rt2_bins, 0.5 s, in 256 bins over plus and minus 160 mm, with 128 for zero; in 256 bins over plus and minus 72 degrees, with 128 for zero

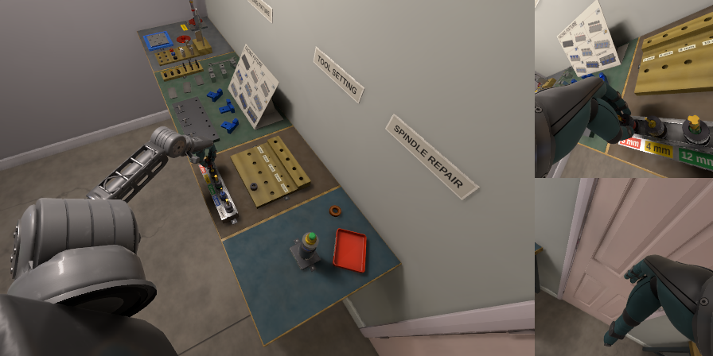R 344 -400 484, 0 0 -100, 100 0 0, 96, tips 15 -12 123, 21 106 124, 4 106 125, -13 107 122. L 246 662 67, -1 0 -100, -82 -58 1, 18, tips 15 -30 124, 24 -63 126, 6 -64 125, -10 -41 57. Base. Head 63 56. Camera 192 64 781, 25 50 -83, 89 -45 0

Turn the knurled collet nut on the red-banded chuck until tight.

0 128 128 128 128 128 128 0 128 128 128 128 128 128 128 128 128 128 128 128 128 128 128 129 128 39 247 128 128 128 128 128 128 128 128 128 128 127 127 128 128 128 128 128
